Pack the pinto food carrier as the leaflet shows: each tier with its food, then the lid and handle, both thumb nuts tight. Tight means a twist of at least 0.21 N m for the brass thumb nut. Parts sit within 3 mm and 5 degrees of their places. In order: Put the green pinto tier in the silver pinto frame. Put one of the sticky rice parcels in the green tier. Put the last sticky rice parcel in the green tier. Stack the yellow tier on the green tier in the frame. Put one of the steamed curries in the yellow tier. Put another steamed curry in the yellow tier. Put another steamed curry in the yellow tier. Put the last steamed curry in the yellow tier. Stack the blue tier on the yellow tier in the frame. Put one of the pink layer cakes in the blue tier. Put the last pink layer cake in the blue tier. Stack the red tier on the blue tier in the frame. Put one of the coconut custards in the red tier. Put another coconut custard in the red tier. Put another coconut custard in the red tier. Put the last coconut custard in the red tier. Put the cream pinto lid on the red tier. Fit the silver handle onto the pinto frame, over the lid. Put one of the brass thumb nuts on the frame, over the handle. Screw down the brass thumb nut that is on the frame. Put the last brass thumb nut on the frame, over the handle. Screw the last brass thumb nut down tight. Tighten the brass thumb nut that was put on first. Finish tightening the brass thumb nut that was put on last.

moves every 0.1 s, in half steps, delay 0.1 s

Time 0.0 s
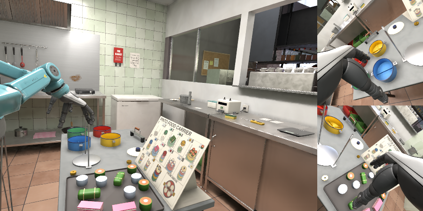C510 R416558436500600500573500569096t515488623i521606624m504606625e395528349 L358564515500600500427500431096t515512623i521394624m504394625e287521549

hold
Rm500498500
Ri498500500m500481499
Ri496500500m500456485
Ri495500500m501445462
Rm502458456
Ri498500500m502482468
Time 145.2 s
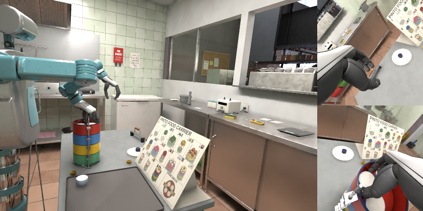C510 R408576504508597522595499469033t515513624i515579626m507544565e421505448 L422544555500600500401500483034t515478624i521429625m504429625e336501591

R499442498m500500506
R502414493m500500505e502442483
R504402484496500501500m500500504e501430475
R510422454490500503500m500500503e502424456 Le500502500
R518456422485500506500t500499500i500501500e507442434
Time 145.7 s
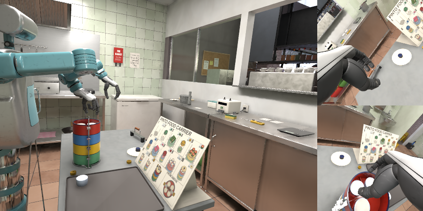C510 R409556499507598520595499469033t515513624i515580626m507544573e422491441 L422544555500600500401500483034t515478624i521429625m504429625e336501591

R521496405483500507500e514474422
R520528401481500507500i500502500
R520544401481500505500t500499500
R520546401481500505500t500499500
R520546401481500507500
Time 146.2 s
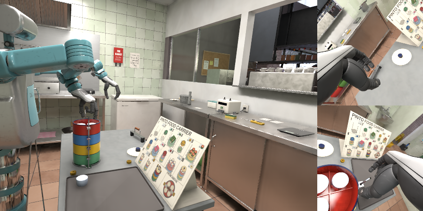C510 R415561473502600504595500469035t515512624i515582626m507544574e426491421 L422544555500600500401500483034t515478624i521429625m504429625e336501591

R520548401481502507500t500499500i500501500e499518428
R521550403481502505500t500499500
R522554407481500505500t500498500i500501500
R518564416481500505500
R515576425483500505500t500499500
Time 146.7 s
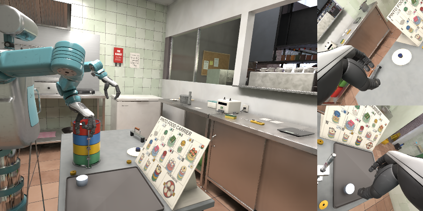C510 R420574449496599489595500469037t515511624i515582626m507544574e425496404 L422544555500600500401500483034t515478624i521429625m504429625e336501591

R511592451487500504500
R507604473492500502500
R503610489e498586507
R499608496e493592504
R499590498e487582499
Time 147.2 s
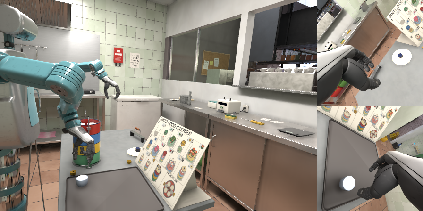C510 R422600439493598480595500469038t515510624i515583626m507544574e425512400 L422544555500600500401500483034t515478624i521429625m504429625e336501591

R500566500e487560499
R501536502
hold
R500500500
R500500500500500500500
R500502500t500501500
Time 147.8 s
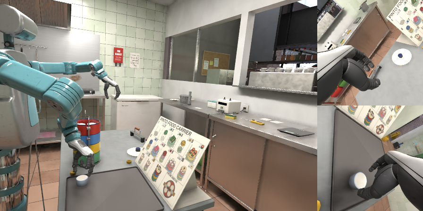C510 R421612439494598480595500469038t515510624i515583626m507544574e423525401 L422544555500600500401500483034t515478624i521429625m504429625e336501591

R500512500
R500524500t500502500i500499500
R500530500t500504500i500497500
R500530500t500502500i500499500
R500520500t500504500i500495500e494516500
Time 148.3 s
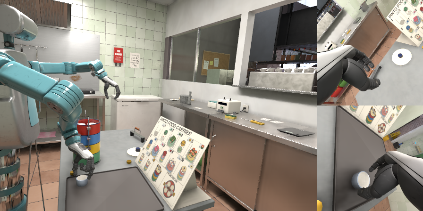C510 R422617439494598480595500469034t515513624i515581626m507544574e422528402 L422544555500600500401500483034t515478624i521429625m504429625e336501591

R500508500t500504500i500495500e495510495
Rt500504500i500495500
Rt500504500i500494500
R500500500t500499500i500494500
Rt500503499i501496499
Rt500507499i501493498m500500498
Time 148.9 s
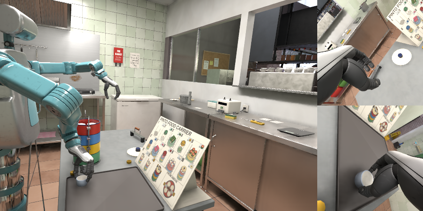C510 R422619439494598480595500469029t515515625i515574626m507544574e421530402 L422544555500600500401500483034t515478624i521429625m504429625e336501591

Rt501512498i501491498m500500497
Rm500500497
Rt501512499i501490499m500500497
R500496500m500500497
R500474500t500510499i501489498m500500497
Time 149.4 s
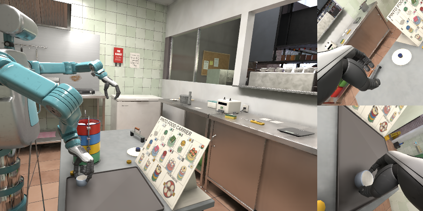C510 R422619439494598480595500469027t515517624i515574625m507544571e421530402 L422544555500600500401500483034t515478624i521429625m504429625e336501591

R500446500
R497420505m500500497e508458483
R492402508e509450487
R484396517e509452495
R477398523m500500497e509460510
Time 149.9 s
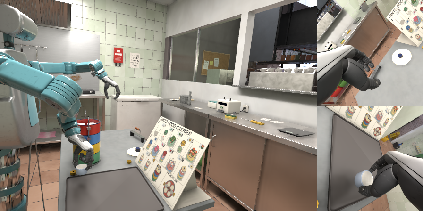C510 R421603440494598481595500469027t515517624i515574625m507544566e423521398 L422544555500600500401500483034t515478624i521429625m504429625e336501591

R466406534e514464536
R459414547e521450567
R453420556m500501499e520430596
R453426563498502501500e512418611
R459428569e498408613
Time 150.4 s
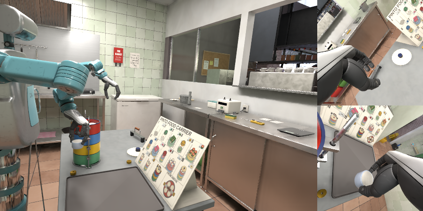C510 R410577452494598481595500469027t515517624i515574625m507544563e427504416 L422544555500600500401500483034t515478624i521429625m504429625e336501591

R467428576e484396606
R476430579e469388591
R481430582e454390581
R488430584501502502500e446400567
R492434583e452428553
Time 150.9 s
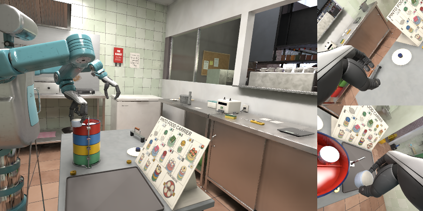C510 R403560470494598480595499468027t515517624i515574625m507545563e421481436 L422544555500600500401500483034t515478624i521429625m504429625e336501591

R496446568
R499460550500500500500
R501478527
hold
hold
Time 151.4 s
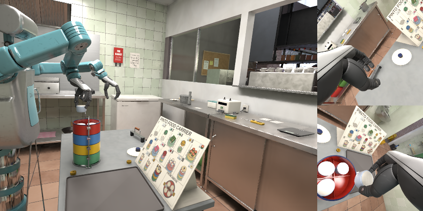C510 R402547485493598480594500467027t515517624i515574625m507545563e413470445 L422544555500600500401500483034t515478624i521429625m504429625e336501591

hold
hold
R500526500
R500554500
R500578500
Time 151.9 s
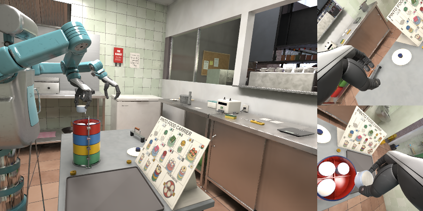C510 R402551485493598480594500467027t515517624i515574625m507545563e414474447 L422544555500600500401500483034t515478624i521429625m504429625e336501591

R500588500
R500588500
R500576500502500501500
R502554499
R500534500t501508499i501492499
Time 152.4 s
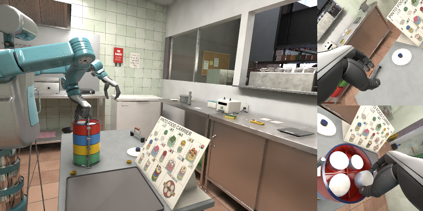C510 R402571485493598480594500467027t515517624i515574625m507545563e416485453 L422544555500600500401500483034t515478624i521429625m504429625e336501591

R500518500t500503500i500497500e496508509
R500508500t500499500i500501500
Rt500499500i500501500
Rt500498500i500502500
Rt500498500i500502500
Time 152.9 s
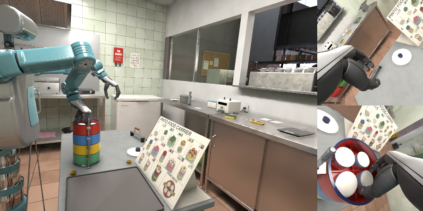C510 R402576485493598481594501467030t515515625i515576626m507545563e416488454 L422544555500600500401500483034t515478624i521429625m504429625e336501591

Rt500497500i500503500
Rt500498500i500503500m500499502
R500496500t500499500m500499506
R500472500t500501500
R500442500m500500506
R500412500m500500506
R502396501500498500500
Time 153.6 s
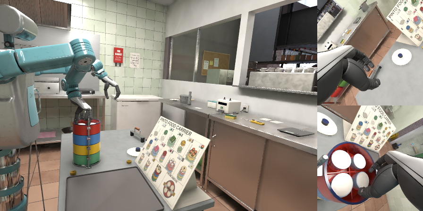C510 R402570485493598481594501467033t515514625i515579626m507544569e416484452 L422544555500600500401500483034t515478624i521429625m504429625e336501591

R515394508502494499500
R530404519504488499500e489444460
R551446534510478497500
R569490547513468496500t500501500i500499500m500500501
R581518552513466496500
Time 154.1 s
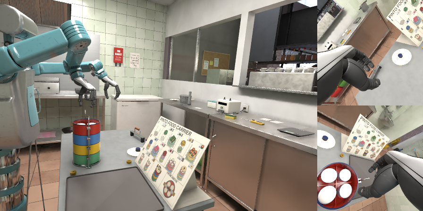C510 R409546490495599485597501476033t515514625i515579626m507544574e414470442 L422544555500600500401500483034t515478624i521429625m504429625e336501591

R583526554516464498500
R583530552516464498500e522532475
R583532552516464500500i500499500e520532476
R583534552517464502500t500501500e521538478
R583534554519464501500e521542478
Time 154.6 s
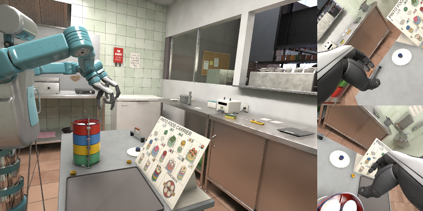C510 R430552504499600497600501508031t515515625i515579626m507544574e420478436 L422544555500600500401500483034t515478624i521429625m504429625e336501591

R583534552519464501500t500501500
R581536552518464503500i500499500
R583536554516464506500t499501500
R584536556516464506500
R584536556516464506500t500501500i500499500e503562532
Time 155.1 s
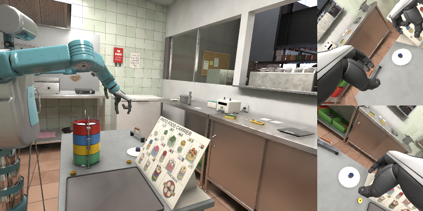C510 R452560519494599510592501540030t515516625i515577626m507544574e424491434 L422544555500600500401500483034t515478624i521429625m504429625e336501591

R581536554516466506500
R571530547514472505500t500501500
R558526536509476504500
R538520525507484502500
R516514512504492501500
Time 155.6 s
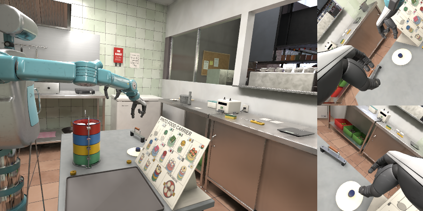C510 R471567531484597518577501564029t515517625i515577626m507544574e422509446 L422544555500600500401500483034t515478624i521429625m504429625e336501591

hold
hold
hold
hold
hold
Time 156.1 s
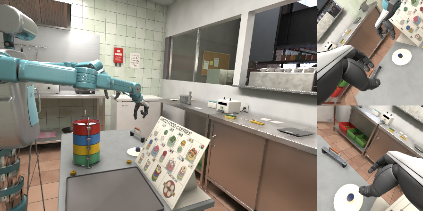C510 R473569533483597519574500567028t515517625i515577626m507544574e420512450 L422544555500600500401500483034t515478624i521429625m504429625e336501591

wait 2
R500504500 L500504500
R500514500501500502500e503526497 L500514500e504530501
R501528502e508548492 L502526499e509558502
R502542501e513562488 L502542499501500502500e511574503
R502550501e513568488 L502548501e511580503
